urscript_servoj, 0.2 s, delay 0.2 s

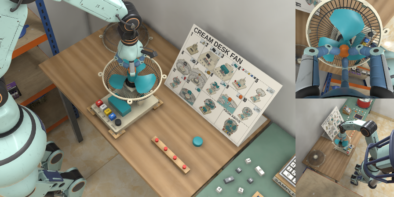R joints 19 20 107 3 45 165, 433 -148 211, 1 -1 -100, -99 11 -1, 23, tips 0 -21 132, 16 9 132, -16 10 132. Torso joints 278. Base. Camera -75 -794 1168, 39 43 -81, 74 -67 0
servoj([0.3232, 0.3504, 1.8711, 0.0570, 0.7841, 2.8884])
rq_move(214)
set_thumb([0.000, -0.021, 0.132])
set_index([0.016, 0.009, 0.132])
set_middle([-0.016, 0.010, 0.132])
set_torso([0.278])
set_base([0.000, 0.000, 0.0000])

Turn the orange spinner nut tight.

servoj([0.3241, 0.3555, 1.8652, 0.0601, 0.7917, 2.8412])
rq_move(209)
set_thumb([0.000, -0.024, 0.132])
set_index([0.018, 0.010, 0.132])
set_middle([-0.018, 0.011, 0.132])
